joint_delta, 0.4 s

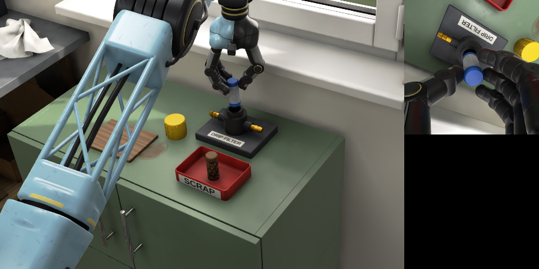R joints -9 62 14 51 -9 70 -98, 920 251 967, -4 6 -100, -45 89 7, 24, tips 0 -22 175, 30 16 176, 0 25 179, -30 17 176. Torso joints 530. Camera -159 -536 1815, 61 51 -60, 58 -81 -9

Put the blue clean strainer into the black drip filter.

R509515508501508489491485t500506498i500500500m500488496r500500500
